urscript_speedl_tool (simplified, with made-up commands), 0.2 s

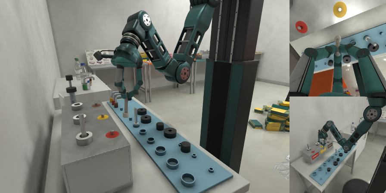R -68 164 535, -9 99 -5, 43 8 90, 5, tips 0 -11 152, 9 5 152, -10 6 152. Base. Camera 376, -1 31 95, 100 4 0

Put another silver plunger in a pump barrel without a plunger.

speedl(in_tool([0.154, -0.119, -0.084, 0.16, 0.08, -0.04]), a=5)
rq_move(234)
set_thumb([0.000, 0.000, 0.000])
set_index([0.000, 0.000, 0.000])
set_middle([0.000, 0.000, 0.000])
set_base([0.000, 0.000, 0.00])
